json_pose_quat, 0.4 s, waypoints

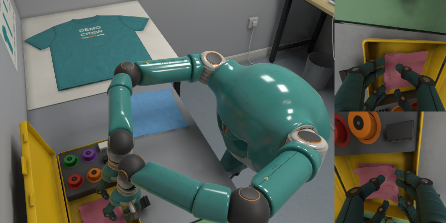R 607 -18 824, 23 1 -97, -96 13 -23, 22, tips 0 -20 146, 12 19 147, -12 19 146. L 612 59 824, 22 -5 -97, 97 -11 22, 23, tips 0 21 145, 12 -19 147, -12 -19 147. Base. Camera 696 507 1689, -35 -63 -70, -88 48 0
{"right": {"position": [0.607, -0.018, 0.824], "rotation": [0.092, -0.655, 0.747, -0.073], "gripper": 0.022, "thumb": [0.000, -0.020, 0.146], "index": [0.012, 0.019, 0.147], "middle": [-0.012, 0.019, 0.146]}, "left": {"position": [0.612, 0.059, 0.824], "rotation": [0.094, 0.741, 0.662, 0.064], "gripper": 0.023, "thumb": [0.000, 0.021, 0.145], "index": [0.012, -0.019, 0.147], "middle": [-0.012, -0.019, 0.147]}, "base": [0.000, 0.000, 0.000]}

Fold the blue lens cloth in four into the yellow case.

{"right": {"position": [0.596, -0.037, 0.904], "rotation": [0.055, -0.657, 0.751, -0.027], "thumb": [0.000, -0.021, 0.145], "middle": [-0.012, 0.020, 0.146]}, "left": {"position": [0.606, 0.080, 0.904], "rotation": [0.052, 0.744, 0.666, 0.025], "thumb": [0.000, 0.020, 0.145], "middle": [-0.012, -0.020, 0.146]}, "base": [-0.001, -0.001, 0.000]}
